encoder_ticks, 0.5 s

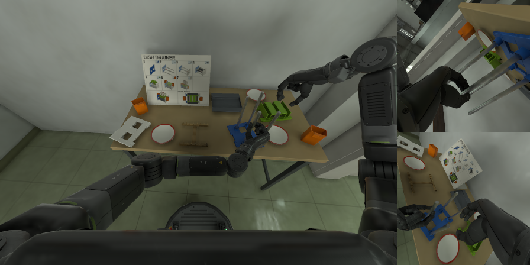R joints 47 51 -11 101 72 -96 -10, 481 -339 293, 0 0 -100, 82 58 0, 30, tips 15 24 124, 23 69 125, 7 69 125, -10 40 66, -21 39 60. L joints 46 -5 -89 85 -46 -50 -2, 453 -245 176, 100 -5 4, 5 100 1, 8, tips 16 -35 125, 24 -58 124, 8 -57 125, -10 -43 57, -20 -38 54. Torso joints 306. Base. Head 0 52. Camera 82 -3 628, 59 0 -81, 0 -100 0
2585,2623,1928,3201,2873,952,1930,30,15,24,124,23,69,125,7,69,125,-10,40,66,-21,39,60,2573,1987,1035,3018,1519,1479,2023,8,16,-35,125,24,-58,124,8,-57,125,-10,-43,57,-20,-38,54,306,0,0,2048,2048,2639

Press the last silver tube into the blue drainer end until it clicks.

2585,2622,1927,3199,2873,952,1928,31,15,24,124,23,69,125,7,70,125,-10,40,65,-21,39,60,2557,1984,1029,2985,1482,1494,2058,0,22,-80,99,20,-38,116,5,-35,113,-10,-41,60,-21,-40,55,306,0,0,2048,2048,2637
